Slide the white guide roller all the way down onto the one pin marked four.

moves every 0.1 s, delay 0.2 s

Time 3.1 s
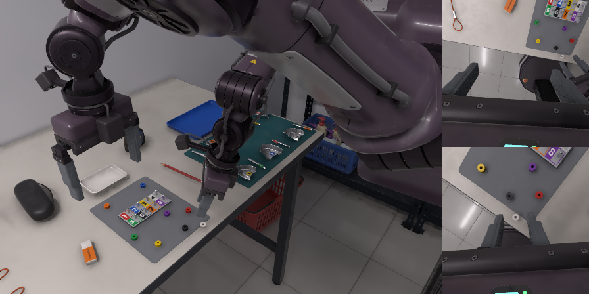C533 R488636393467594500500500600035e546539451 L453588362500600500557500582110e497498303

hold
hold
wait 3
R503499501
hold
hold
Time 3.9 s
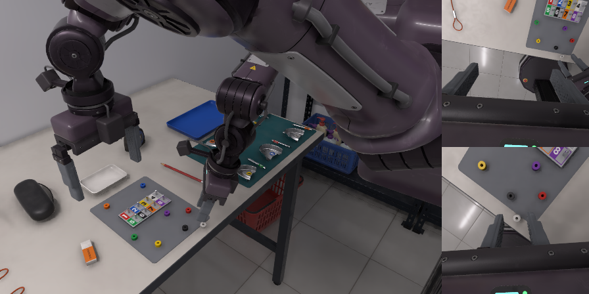C533 R487638392466594499498500600035e546542451 L453588362500600500557500582110e497498303

R501500500500500501491
R501504500500500503500
R502509501500500505500
R501513501500500508500
R500515500500500509500
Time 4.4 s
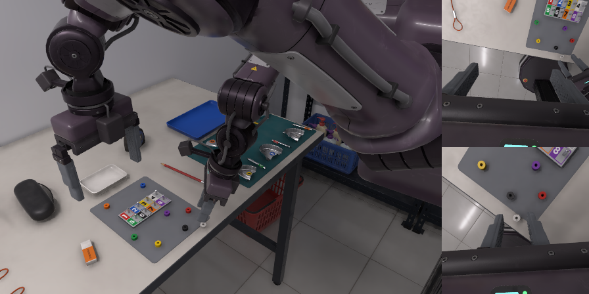C533 R488639393464593499498500600035e546542452 L453588362500600500557500582110e497498303

R500513500500500506500
R501511500e501512502
R501508500e502514502
R501504500e502511502
R502501501e501505500
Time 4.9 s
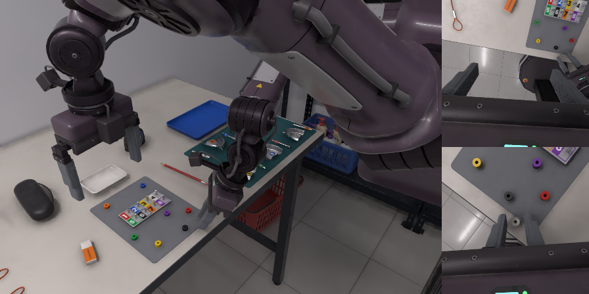C533 R487647393454589499498500600026e547548453 L453588362500600500557500582110e497498303

R502500500e500502499
Re500502499
R501499500500500500475
hold
hold
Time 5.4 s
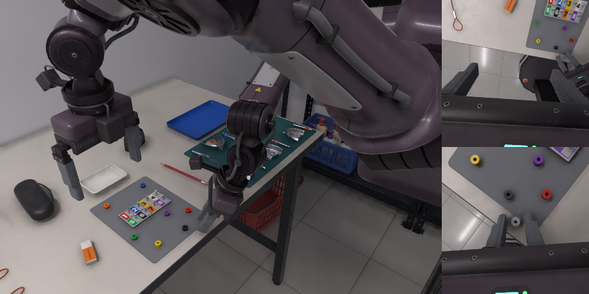C533 R487648393454589499498500600026e547551454 L453587362500600500557500582110e497498303

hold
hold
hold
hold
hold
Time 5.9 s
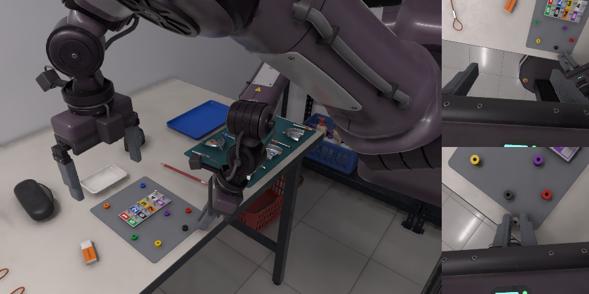C533 R487648393454589499498500600013e547551454 L453588362500600500557500582110e497498303

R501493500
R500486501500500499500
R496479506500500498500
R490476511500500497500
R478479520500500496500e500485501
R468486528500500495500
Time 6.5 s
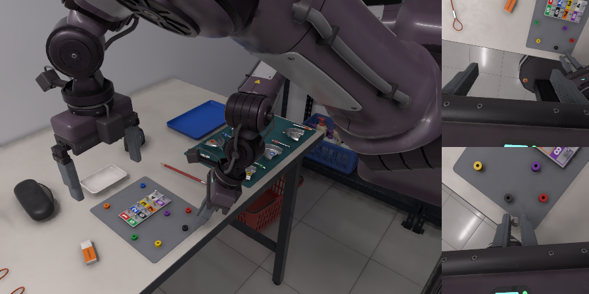C533 R486643394456590499498500600014e548548455 L453588362500600500557500582110e497498303

R465491531500500495500
R467495529500500496500
R471498526500500497500
R475500523500500497500
R479501520500500497500e491502481
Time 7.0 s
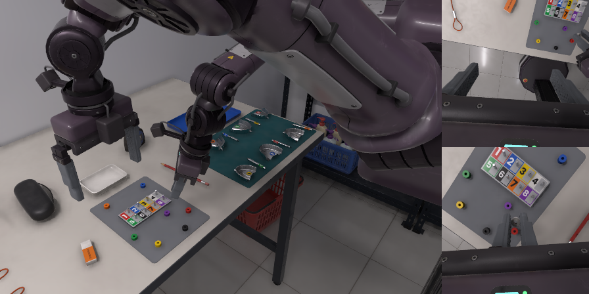C533 R469636408464593499498500600013e547544454 L453588362500600500557500582110e497498303

R482503518500500498500
R487505513500500499500
R492507509
R497506505500500500500
R500505502
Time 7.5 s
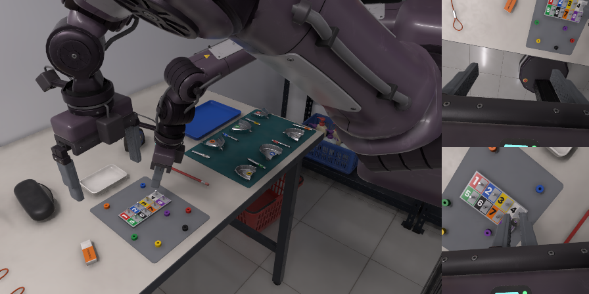C533 R457638418469595499498500600013e544546446 L453588362500600500557500582110e497498303

R502504500
R502502500
hold
R502499500500500499500
hold
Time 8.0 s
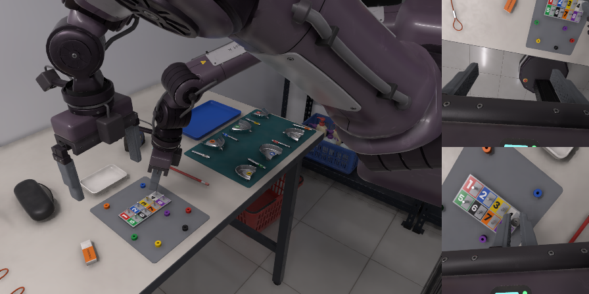C533 R456641419469595499498500600013e543548444 L453587362500600500557500582110e497498303

hold
R502499501
hold
R503500501
R503501501
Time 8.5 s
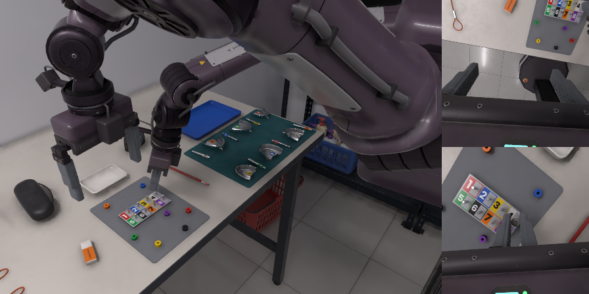C533 R456641419470595499498500600013e543548443 L453588362500600500557500582110e497498303

R503502500
R503502500
R502502500
R502502500
R502502500
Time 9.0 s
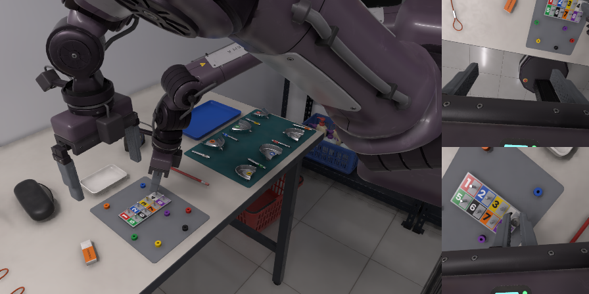C533 R456642419470595499498500600013e543549444 L453588362500600500557500582110e497498303

hold
R503501500
R503501500
hold
hold
